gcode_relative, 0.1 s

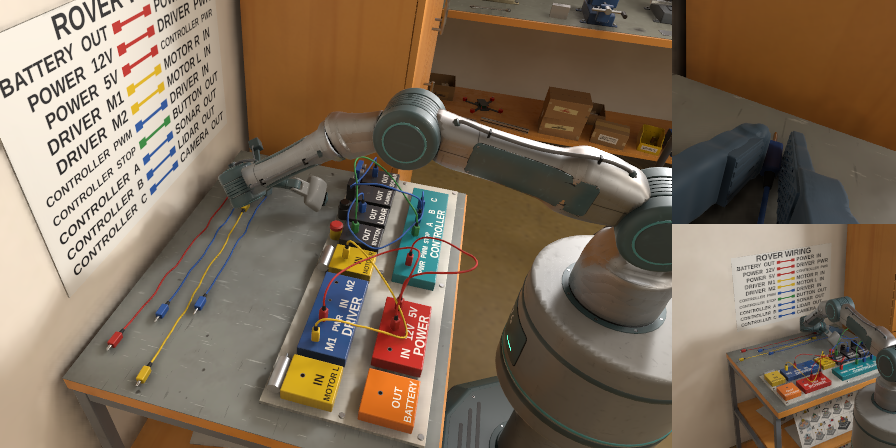R 752 -273 19, 0 -91 -41, -100 -2 5, 12. Base. Camera 391 710 726, 16 -75 -65, -97 -25 5

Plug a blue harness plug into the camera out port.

G91 G1 X0.0 Y0.0 Z0.0 A0.0 B0.0 C0.0 S0.3
